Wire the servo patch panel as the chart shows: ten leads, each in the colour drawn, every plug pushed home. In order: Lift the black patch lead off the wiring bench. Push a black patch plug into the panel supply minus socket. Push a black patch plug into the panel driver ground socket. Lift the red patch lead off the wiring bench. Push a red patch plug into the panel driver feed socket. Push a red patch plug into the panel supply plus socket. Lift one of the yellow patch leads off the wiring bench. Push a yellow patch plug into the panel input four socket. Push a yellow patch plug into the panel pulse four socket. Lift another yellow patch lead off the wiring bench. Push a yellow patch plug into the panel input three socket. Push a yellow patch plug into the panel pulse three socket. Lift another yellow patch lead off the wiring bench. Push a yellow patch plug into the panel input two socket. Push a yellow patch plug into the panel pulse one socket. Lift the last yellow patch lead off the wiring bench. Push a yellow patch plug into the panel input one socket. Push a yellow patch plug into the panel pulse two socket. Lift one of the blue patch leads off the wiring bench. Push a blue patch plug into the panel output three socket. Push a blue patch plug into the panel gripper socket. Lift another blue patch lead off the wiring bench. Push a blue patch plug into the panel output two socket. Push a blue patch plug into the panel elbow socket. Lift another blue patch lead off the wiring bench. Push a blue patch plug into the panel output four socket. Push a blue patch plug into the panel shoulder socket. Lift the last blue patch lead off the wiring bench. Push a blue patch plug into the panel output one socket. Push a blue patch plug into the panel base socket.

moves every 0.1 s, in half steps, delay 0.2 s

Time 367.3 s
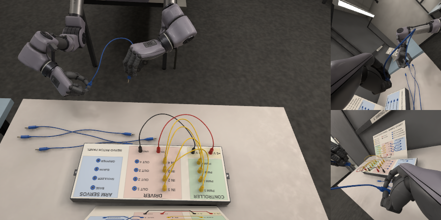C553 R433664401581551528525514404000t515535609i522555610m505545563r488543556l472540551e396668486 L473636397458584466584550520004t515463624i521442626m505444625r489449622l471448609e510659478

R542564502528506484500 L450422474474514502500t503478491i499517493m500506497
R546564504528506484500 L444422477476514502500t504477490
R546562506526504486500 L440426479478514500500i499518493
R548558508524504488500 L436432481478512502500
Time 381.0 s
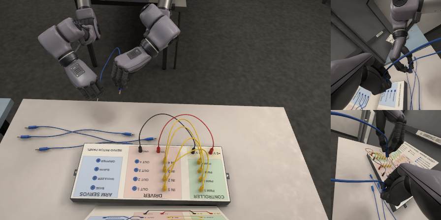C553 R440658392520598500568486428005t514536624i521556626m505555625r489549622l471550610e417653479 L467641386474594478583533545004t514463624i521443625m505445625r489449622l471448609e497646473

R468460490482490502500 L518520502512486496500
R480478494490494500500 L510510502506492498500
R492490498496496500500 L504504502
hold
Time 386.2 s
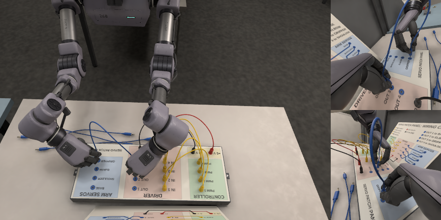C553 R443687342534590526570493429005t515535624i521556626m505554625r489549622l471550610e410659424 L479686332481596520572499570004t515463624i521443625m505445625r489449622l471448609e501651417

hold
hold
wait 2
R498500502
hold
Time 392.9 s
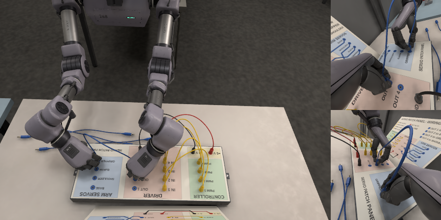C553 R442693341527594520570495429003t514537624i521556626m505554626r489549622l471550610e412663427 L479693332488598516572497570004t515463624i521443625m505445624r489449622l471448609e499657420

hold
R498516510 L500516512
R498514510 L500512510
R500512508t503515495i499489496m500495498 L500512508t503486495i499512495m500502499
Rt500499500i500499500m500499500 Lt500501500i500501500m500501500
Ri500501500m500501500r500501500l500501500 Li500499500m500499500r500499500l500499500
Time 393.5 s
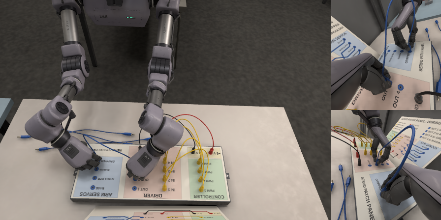C553 R442693341527594520570495429003t514538623i521557627m505555626r489549622l471550610e412663427 L479693332488598516571497570004t515462624i521443625m505445625r489449622l471448609e499657420

hold
Rt500499500m500501500r500502500l500502500 L500508508t501500500i500500499m500499500r500498500l500498500
R500504506i500500499m500501500r500502500l500502500 Lt500501500i500500499m500499500r500498500l500498500
Rt500495500i500504499m500505499r500506500l499504500 Lt500506500i500496500m500495500r500495500l499495500
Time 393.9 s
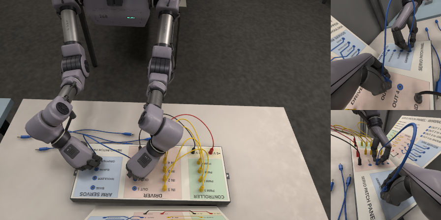C553 R442694342527594521570495429007t514536624i521559627m505556626r489550622l471551610e412663427 L479694333488598517571496570008t515464624i522440626m505443625r489449622l471447609e499656419

Rt501492500i501510498m500509499r499507500l498508500 Lt500507500i501494500m500492500r499490500l498491500
Rt501494500m500510499r499510500l498511500 Lt500505500i501494500m500492500r499490500
Ri500503499m500506500r499508500 Li500498500m500494500r499492500l499494500
Rt501500500i500498500m500500501r499507500l499506500 Li500501500m500500501l499496500
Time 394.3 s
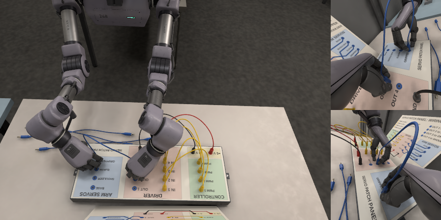C553 R442695342527594521570496429016t514531624i522563626m505561625r489555622l470555610e412663427 L479694333489598517572496570016t515469624i522437625m505438625r488443622l470442609e499657420

Rt500501501l499504500 Lm500502500
Ri500498500
Rl500501500 Lm500501500
R498494498 L500494500
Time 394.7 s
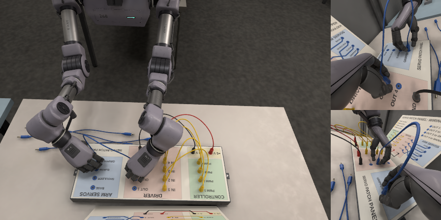C553 R442695342527594521570496429022t515529624i522566625m505566626r488564622l468565610e412663427 L479694333488598517572496570021t515471624i522435625m505434625r488435622l468435609e499657420

R498482498 L502482498
R496458496t500496500i500503501m500503500r500503500l499503500 L504458496t500504500i500496500m500496500r500496500l499496500
R494434494t500494500i500505501m500505500r500505500l499505500 L508432494t500505500i501495500m500495500r499494500l499495500
R490414494i500504500 L510414494t500505500
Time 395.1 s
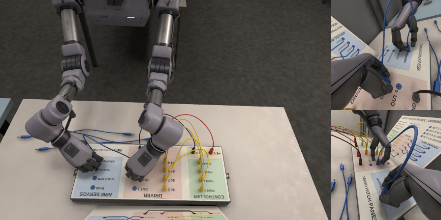C553 R442693342527594521570496429021t515529625i522565625m505565626r488565622l468566610e412662427 L479693334488598517572496570021t515471624i522435625m505435625r488435622l468434609e499656419

R488400496r500503500 L512402496
R488398498 L512400498i500499500l500499500
R488394500i500501500 L514396500
R486400502 L514400502
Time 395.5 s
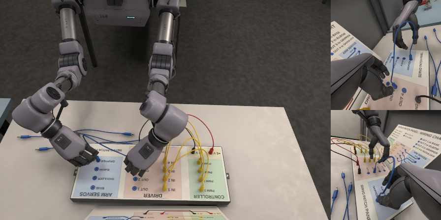C553 R440675341527594521570496429031t515524625i522569625m505570626r487570622l467570610e411657423 L481675332488598517572496570031t515476624i522431625m505430625r487430622l467430609e500649416

R486410504 L514408504
R488428506 L512426506
R492450506 L508450504
R496474504 L504474502
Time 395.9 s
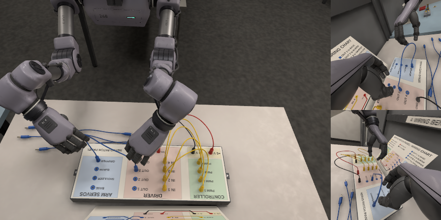C553 R437653342527594521570496429031t515524625i523570625m505570626r487570622l467571610e410647418 L484653333489598517572496570031t515476624i523430625m505430625r487429622l467429609e502639412

hold
L500500502
hold
hold
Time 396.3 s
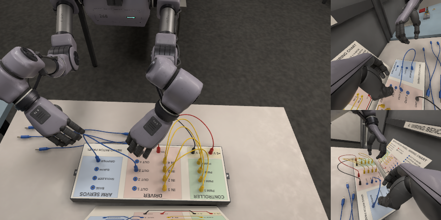C553 R436646343527594521570496429031t515524625i523570625m505570626r487570622l467571610e409643417 L486646333489598517572496570031t515476624i523430625m505430625r487429622l467429609e503634411

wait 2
Rt500496500i500505501m500496497r500499499
Rt500486502i501516503m500483486r501487493l501494498
Rt500474501i502526501m500476469r502474476l505477488
Rt501473499i502525499m500479460r502471456l506467469
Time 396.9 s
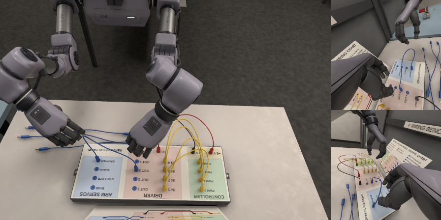C553 R436646343527594521570496429034t515522625i523573626m505567624r487569621l467570609e409643417 L486646334488598517572496570031t515476624i523430625m505430625r487429622l467429609e503634411

Rt501478496i502518496m500492469r501483458l504477459
Rm500500482r500497471l501490467
Rm500500491r500500490
Ri500502500r500501495l500499494
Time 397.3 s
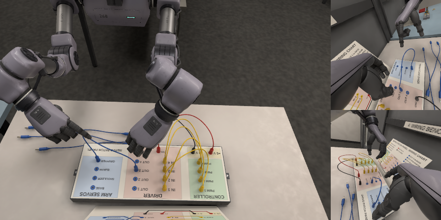C553 R436646343527594521570496429067t515491624i526602625m505544581r489538574l473537572e409643417 L486646334488598517572496570031t515476624i523430625m505430625r487429622l467429609e503634411

Rl500501496
B496500500
B486501500
B472502500
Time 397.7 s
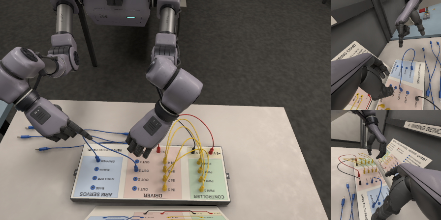C553 R436646343527594521570496429072t515488623i526605624m505543574r489540566l473537561e409643417 L486646334488598517572496570031t515476624i523430625m505430625r487429622l467429609e503634411

B458502500
B448503500
B443504500
B442504500
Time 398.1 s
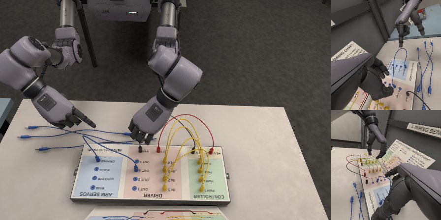C553 R437646356527594521570496429072t515488623i526605625m505543574r489540566l473538560e409643428 L487646347489598517572496570031t515476624i523430625m505430625r487429622l467429609e504634422

B445503500
B453502500
B464502500
B477501500
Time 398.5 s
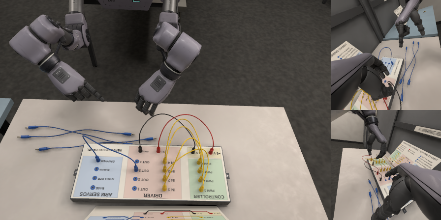C553 R439646382527594521570496429072t515488623i526605625m505543574r489540566l473538560e412643453 L489646373489598518572496570031t515476624i523430625m505430625r487429622l467429609e506634447

B490501500
hold
hold
hold
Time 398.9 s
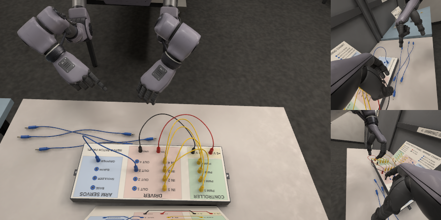C553 R440646391527594521570496429072t515488623i526605625m505543574r489540566l473538560e413644465 L490646382488598517572496570031t515476624i523430625m505430625r487429622l467429609e507634459

hold
hold
hold
hold
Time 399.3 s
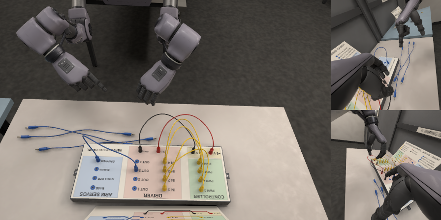C553 R440646390527594521570496429072t515488623i526605625m505543574r489540566l473538560e413643464 L490646381488598518572496570031t515476624i523430625m505430625r487429622l467429609e507634458

R494506498502504502500t500508502i500498501 L500502500
R486514496504508504500t500511502i500495501 L498506500
R476524494506516508500t500513501i499492501 L496510500
R464534490508524512500t500512497i499491500 L494514500500502502500
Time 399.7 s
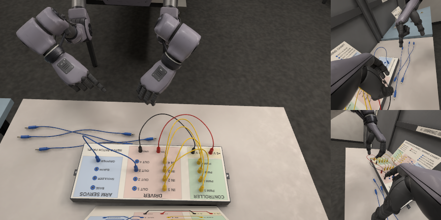C553 R439646390526594521570497428070t515489623i526605625m505543574r489540566l473538560e412644464 L490646381488598517572496570031t515476624i523430625m505430625r487429622l467429609e507634458

R456542488508526512500t500511492i499490500 L494518502
R450546489508528514500t500510488i499490495 L494520502
R446544491508532516500t500510487i499490491 L494522500500500502500
R444544491508534516500t500510491i500490487 L494524500
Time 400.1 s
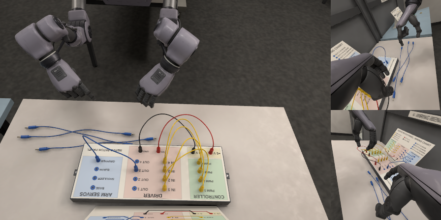C553 R430655387523595523555507417044t516508619i525591626m505543574r489540566l473538560e411647465 L488649381488598518572497569031t515476624i523430625m505430625r487429622l467429609e506637459

R442542491506532514500t500510496i500491489 L494522502500502502500
R438544491504530516500t500510499i499491493 L492524502
R436542491502530516500t500506500i499491497 L490528502502502502500
R432540491502532518500 L490528502
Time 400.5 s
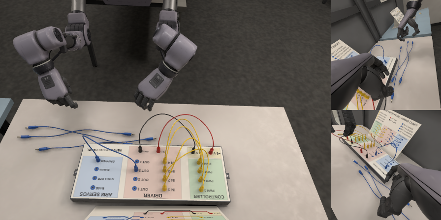C553 R419663386519595524534516407027t516519609i524578612m505543574r489540566l473538560e409651467 L487654381487597518573498569031t515476624i523430625m505430625r487429622l467429609e506640460

R428540489500532518500i500495500 L490530502500500502500
R422538487496530518500i500495500 L488534504500500504500
R416538487494528518500 L486540508500502504500
R410534485492528518500t500502500 L486544508500502504500
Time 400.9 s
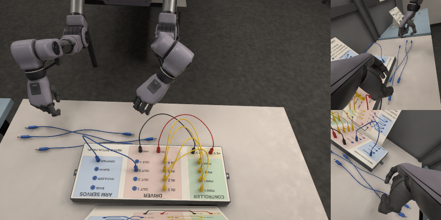C553 R403673383512597522509521403016t516525609i523569610m505543574r489540566l473538560e405655468 L485660382485597519573498568031t515476624i523430625m505430625r487429622l467429609e505644461

R406528481488524518500t500499499i500499499 L484550508500502504500
R408526477486516516500t500504498i499495498m500500498r500500498l500500498 L482550510500502504500
R414540475490510510500t500501500i500500501m500501500r500501500l500500499 L484550510502502504500
R422554477494506506500t500502500i500498500m500500499r500501500 L486546510502502504500
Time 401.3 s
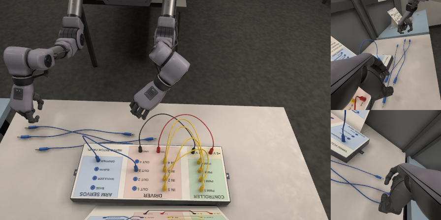C553 R381681379502599513484513402013t516526608i523565609m505543574r489540566l473538560e399659470 L481671384483597519574500567031t515476624i523430625m505430625r487429622l467429609e504651464

R436562483t500500501i500502501m500500501r500500501l500500501 L488538510500502504500
R448564491500498500500 L490532508500500504500
R462552496 L492524506
R476532498500498498500i500501500 L494514504
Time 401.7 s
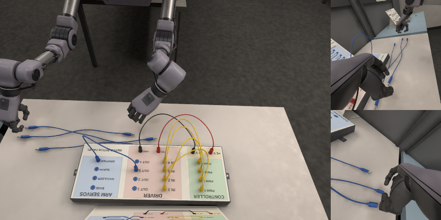C553 R364693375498599510480510402011t516528608i522564609m505544574r489540566l473538559e390658470 L478681386480596520575502566031t515476624i523430625m505430625r487429622l467429609e503657467

R492514498 L498504502
hold
hold
R500500500
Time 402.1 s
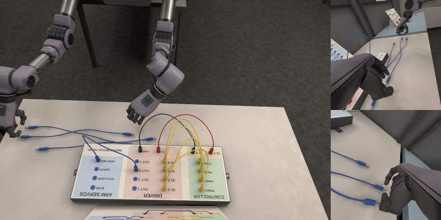C553 R360699375499599511482511402011t516528609i523565609m505544574r489540566l473538559e387657470 L477683387479596520575503566031t515476624i523430625m505430625r487429622l467429609e502659468

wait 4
R500500498
hold
hold
R500500500
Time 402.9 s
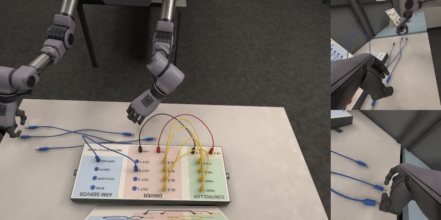C553 R360699375499599511482510402012t516528609i523565609m505544574r489540566l473538559e387657470 L477683387479596520575502566031t515476624i523430625m505430625r487429622l467429609e502659468

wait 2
R500504496
R500508494
R502514490
R502520486
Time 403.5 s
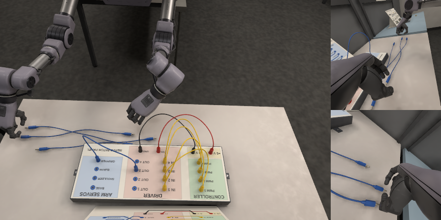C553 R360700374499599511482510402012t516528609i523565609m505544574r489540566l473538559e387656470 L477683387479596520575502566031t515476624i523430625m505430625r487429622l467429609e502659468

R502526486
R502530488498498500500
R502532494
R500528498
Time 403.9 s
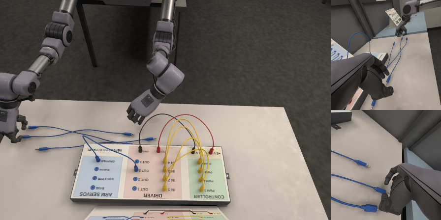C553 R360704371499599511482511402012t516528609i523565609m505544574r489540566l473538559e388652467 L477683387479596520575502566031t515476624i523430625m505430625r487429622l467429609e502659468

R500522500
R500512500
R500506500
hold
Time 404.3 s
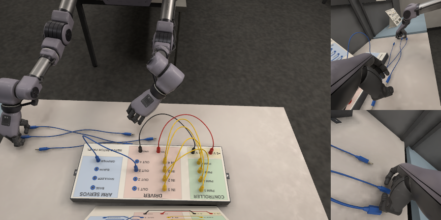C553 R360710371499599510483510402012t516528609i523565609m505544574r489540566l473538559e388649466 L477683387479596520575502566031t515476624i523430625m505430625r487429622l467429609e502659468

R500500500
Rt500502500i500498500
Rt500505500i500495500
hold
Ri500495500
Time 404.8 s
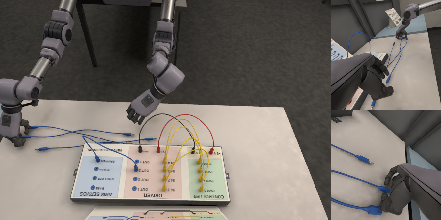C553 R360710371499599510482510402010t516529609i522564609m505544574r489540566l473538559e388649466 L477683387479596520575502566031t515476624i523430625m505430625r487429622l467429609e502659468

Rt500502500i500495500
Rt500502500i500495500
Rt500503500i500495500
Rt500502498i500497498
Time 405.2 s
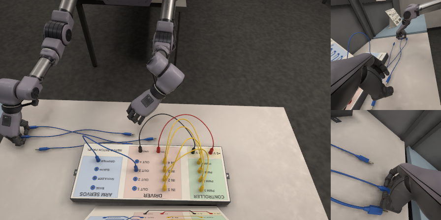C553 R360710371499599510482510402003t516533609i522558610m505544574r489540566l473538559e388649466 L477683387479596520575502566031t515476624i523430625m505430625r487429622l467429609e502659468

Rt501509495i499491494m500500497r500500497l500500498
Rt503516490i499486489
R500498500t503516491i499486490m500500497r500500497l500500497
R498486500t503518491i499483489m500500497r500500497
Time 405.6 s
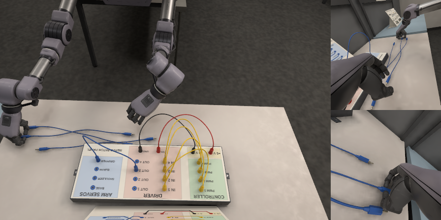C553 R360710371499599510482510402000t515534608i522555609m505544573r489540564l473538558e388649466 L477683387479596520575502566031t515476624i523430625m505430625r487429622l467429609e502659468

R498470500m500500497l500500498
R502444500m500500497r500500497l500500498
R508420498498500498500m500500497r500500497l500500498
R522406496492496496500 L500502500
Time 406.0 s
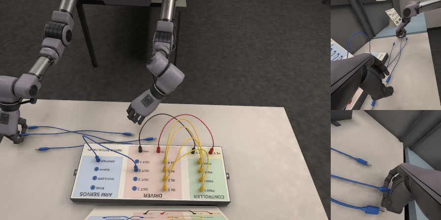C553 R360705371499599510482510402000t514535608i522555609m505544569r489540561l473538556e388650467 L477683387479596520575502566031t515476624i523430625m505430625r487429622l467429609e502659468

R536398496488492494500m500500497r500501497l500501498
R546400501486490492500 L500502500
R552404507486488490500m500500497l500501498
R556408513486484490500m500501498r500501499l500501498
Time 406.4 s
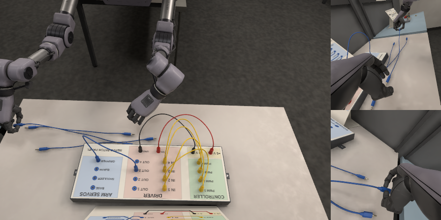C553 R366684370502600503486503401000t514535608i522555610m505544565r488541557l473538553e388653468 L477683387479596520575502566031t515476624i523430625m505430625r487429622l467429609e502659468

R556410517484482490500
R558414525484482490500 L498502500
R562414533484480490500
R562420539484478492500
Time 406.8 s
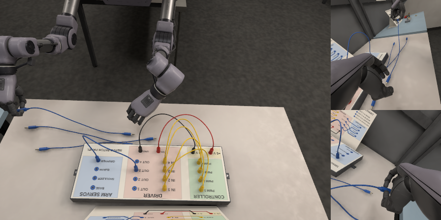C553 R379664373509599490498491400000t514535608i522555610m505545563r488542556l472539551e391657469 L477684387479596520575502566031t515476624i523430625m505430625r487429622l467429609e502659468

R563422545484476492500
R563424551482474494500 L500502500
R561428557482474494500
R563432563482474496500 L498502500
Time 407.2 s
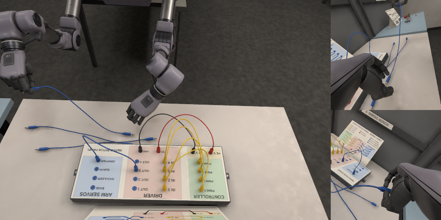C553 R393646381516596479513477404000t514535608i522555610m505545563r488542556l472539551e394660471 L477684387479596520575502566031t515476624i523430625m505430625r487429622l467429609e502659468

R563438567482472498500 L498502500
R563444569482470498500 L498504498
R567450565482470498500 L496508498
R568456533484474498500 L492516498
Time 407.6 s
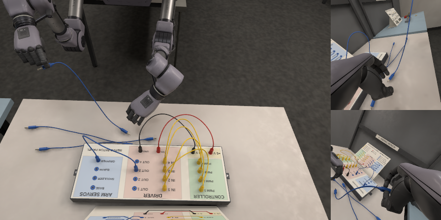C553 R406631395522592469531463412000t514535608i522555610m505545563r488542556l472539551e399663472 L476684387479596520575502566031t515476624i523430625m505430625r487429622l467429609e502659469

R570456499486478496500 L488524496
R560458475490484496500 L486522494500500502500
R546462465494490496500t506517491i499483487r500501500l500501500 L488516494
R536468466496494496500 L492514498
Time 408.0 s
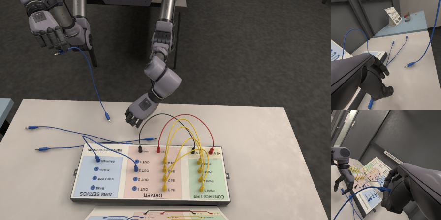C553 R421621400529588463545453424000t514535608i522555610m505545563r488542556l472539551e407662472 L474688386479596520575502566031t515476624i523430625m505430625r487429622l467429609e501660469

R530472470496496498500 L494514498
R528474472496496498500 L494512500
R528476470496496498500 L494510498
R528480470496498498500 L494510498
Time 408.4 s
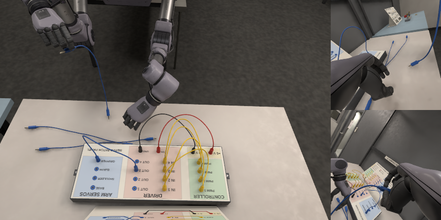C553 R429614393533586462548450428000t515535608i522555610m505545563r488543556l472540551e412654468 L473692385478595520575503566031t515476624i523430625m505430625r487429622l467429609e500659469

R528480470 L494510498
R528484472498498500500 L494510500
R522486476 L496508500
R516490482498500500500 L496506500
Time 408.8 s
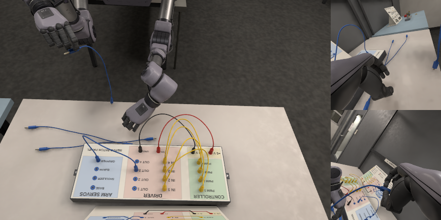C553 R435610386534585461549448430000t515535608i522555610m505545563r488543556l472540551e416647466 L471694385478595520575503566031t515476624i523430625m505430625r487429622l467429609e500659469

R512496490 L498504500
R506498496
hold
hold
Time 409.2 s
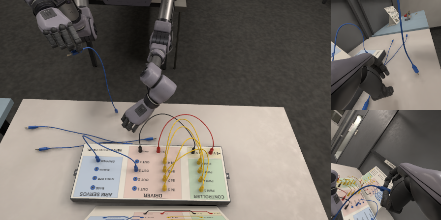C553 R438608382534585460549448431000t515535608i522555610m505545563r488543556l472540551e418644465 L471695385478595520575503566031t515476624i523430625m505430625r487429622l467429609e499660469

hold
hold
hold
hold
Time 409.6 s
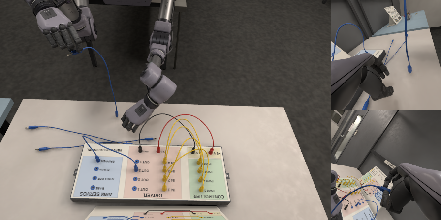C553 R438608382534585460549447431000t515535608i522555610m505545563r488543556l472540551e418644465 L471695385478595520575503566031t515476624i523430625m505430625r487429622l467429609e499660469

hold
hold
L494502500498502502500
L488502504498502506500
